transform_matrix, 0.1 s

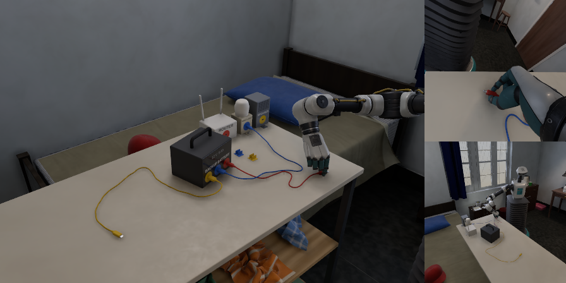R 368 -410 16, -18 3 -98, 12 99 1, 3, tips 15 33 125, 16 58 126, 7 45 63, -10 43 57, -22 42 51. Base. Camera 960 557 767, -18 -84 -51, -98 21 -1
matrix: -0.976 0.123 -0.178 0.368 0.120 0.992 0.028 -0.410 0.180 0.006 -0.984 0.016; gripper: 0.003; thumb: 0.015 0.033 0.125; index: 0.016 0.058 0.126; middle: 0.007 0.045 0.063; ring: -0.010 0.043 0.057; little: -0.022 0.042 0.051
base: 0.000 0.000 0.000

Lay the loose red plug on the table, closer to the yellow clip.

matrix: -0.976 0.123 -0.178 0.369 0.120 0.992 0.028 -0.410 0.180 0.006 -0.984 0.016; gripper: 0.012; thumb: 0.015 0.027 0.124; index: 0.016 0.066 0.125; middle: 0.007 0.045 0.064; ring: -0.010 0.042 0.058; little: -0.021 0.041 0.052
